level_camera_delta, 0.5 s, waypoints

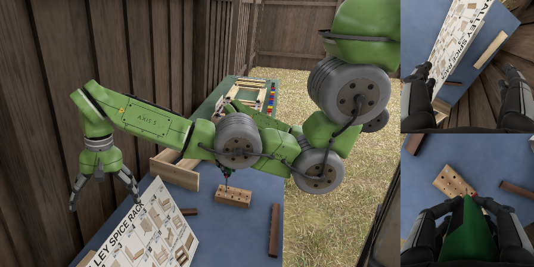R 132 612 950, -4 100 1, -88 -3 -47, 18, tips 20 -16 144, 18 18 145, -18 18 145, -18 -18 145. L -222 443 536, -3 100 1, -97 -3 -25, 126, tips 18 74 147, 18 -74 147, -18 -74 147, -18 74 147. Base. Camera 790, 1 43 90, 100 -3 0

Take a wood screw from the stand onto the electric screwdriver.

R496468503500500500485t499528484i501458474m501458474r501541475 L501500499500500500499t500500500i500500500m500500500r500500500 B500500500
